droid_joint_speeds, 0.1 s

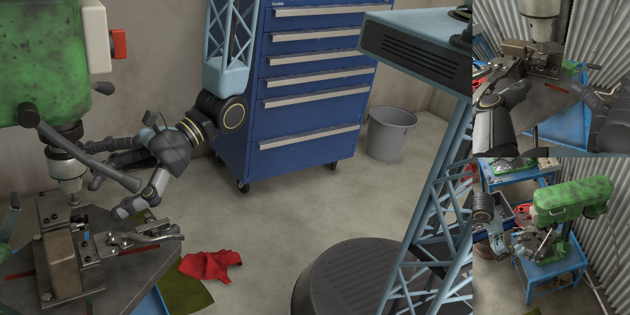R joints -73 66 0 111 -30 -63 91, 174 758 69, -18 89 -42, 98 20 1, 75, tips 0 -50 176, 30 124 157, 0 48 178, -30 124 157. Torso joints 561. Camera -451 854 549, 73 -42 -54, -46 -89 7

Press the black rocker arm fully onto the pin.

[0.13, 0.10, 0.01, 0.13, -0.18, -0.38, -0.13, 0.50, 0.000, 0.000, 0.000, 0.000, 0.000, 0.000, 0.000, 0.000, 0.000, 0.000, 0.000, 0.000, 0.001]
